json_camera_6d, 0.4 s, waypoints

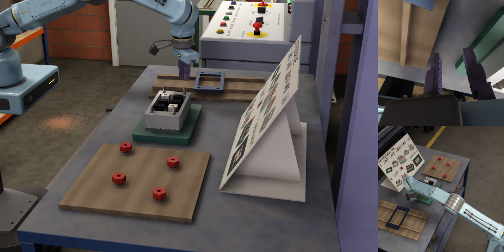R -21 -167 1574, 0 91 42, 44 38 -81, 27. Base. Camera 615, 0 -90 -43
{"arm": {"position": [-0.021, -0.167, 1.574], "rotation": [0.897, -0.186, 0.402, 0.443, 0.381, -0.812], "gripper": 0.027}, "base": [0.000, 0.000, 0.000]}

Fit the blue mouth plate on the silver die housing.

{"arm": {"position": [0.005, -0.175, 1.646], "rotation": [0.367, -0.394, 0.842, 0.930, 0.157, -0.332], "gripper": 0.027}, "base": [0.000, 0.000, 0.000]}
